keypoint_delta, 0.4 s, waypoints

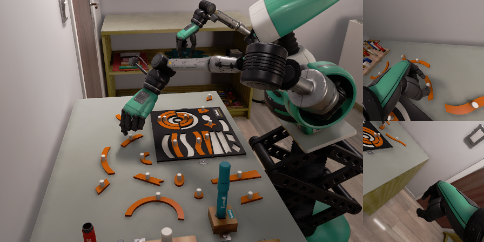R 21 435 1393, 0 100 0, -92 0 -39, 15, tips 15 25 124, 15 68 125, 6 44 74, -9 40 65, -21 39 59. L -158 505 866, -20 97 13, 53 0 85, 15, tips 15 -26 125, 15 -68 125, 6 -43 74, -10 -40 66, -21 -39 60. Base. Camera 550, 0 48 88, 100 0 0

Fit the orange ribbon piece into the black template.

R500500500504500502496500498t500500500i500500500m500500500r500499500l500500500 L499523499493500490507500512t500490500i501509500m500500500r500500500l500500500 B500500500
